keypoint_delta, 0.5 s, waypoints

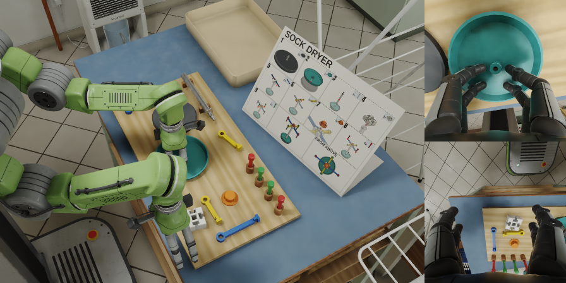R -89 961 457, 0 100 0, -47 0 88, 126, tips 18 -74 147, 18 74 147, -18 74 147, -18 -74 147. L -105 1071 752, 0 100 0, 23 0 -97, 32, tips 18 24 147, 18 -24 147, -18 -24 147, -18 23 147. Base. Camera 1108, 0 80 60, 100 0 0

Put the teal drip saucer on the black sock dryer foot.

R500500500 L500502500496500513502500486t500492500i500507500m500507500r500494500 B500500500
